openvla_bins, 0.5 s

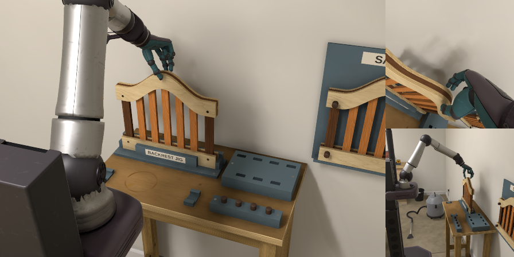R -90 -178 1439, 38 85 36, 38 -50 78, 42, tips 15 18 125, 24 75 125, 6 75 125, -10 40 61, -22 40 56. Base. Camera 1761, -2 -84 -54

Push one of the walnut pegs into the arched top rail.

128 119 122 128 128 128 109 128 128 128 128 128 128 128 128 128 128 128 130 128 128 129 128 128 128
